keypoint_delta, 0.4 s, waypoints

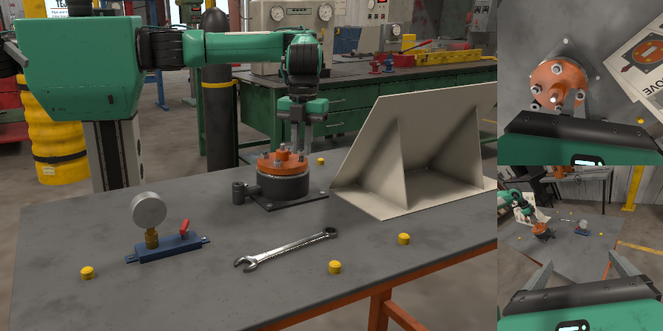R -542 90 903, 75 53 -40, -50 4 -87, 110. L 121 305 939, 0 100 -1, 89 0 -45, 18. Base. Camera 426, -1 35 94, 100 2 0

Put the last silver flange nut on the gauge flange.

R500500500 L500509499496499503505499498 B500500500
